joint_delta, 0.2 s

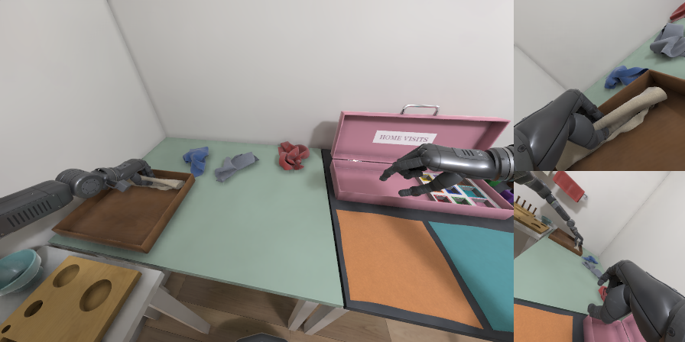R joints 60 58 -25 97 121 -74 -46, 496 -228 972, 13 48 -87, 22 84 50, 25, tips 15 19 124, 15 75 125, 6 43 74, -10 40 66, -22 39 59. L joints 70 87 -75 91 83 -16 6, 557 532 816, 38 -1 -92, -92 3 -38, 2, tips 16 -29 124, 21 -47 125, 4 -46 125, -12 -47 122, -28 -90 109. Torso joints 176. Base. Head 12 32. Camera 168 18 1264, 73 17 -66, 20 -98 -3

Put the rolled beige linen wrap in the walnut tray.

R501499499499499500500499t500500500i500500500m500500499r500500500l500499500 L494501496501502515501498t501489497i499507497m501503498r500500500l500500500 B500500500
